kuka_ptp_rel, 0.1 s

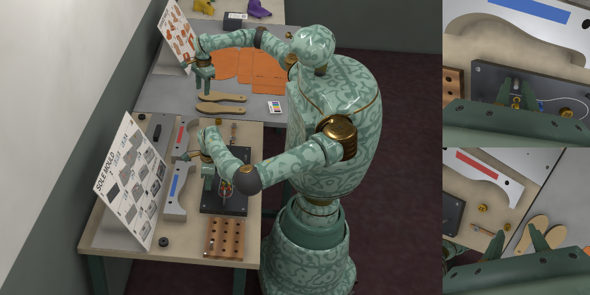R joints 78 77 -62 109 129 -120 43, 433 -418 169, 0 0 -100, 48 -88 0, 50. L joints 88 21 -95 99 108 -99 97, 458 55 52, 0 0 -100, -21 -98 0, 22. Torso joints 286. Base. Camera 632 1392 1262, -13 -78 -61, -99 13 4

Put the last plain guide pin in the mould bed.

L: PTP_REL {A1 1.28, A2 0.46, A3 0.19, A4 0.82, A5 1.51, A6 -0.66, A7 0.47}
L: GRIP(23.0)
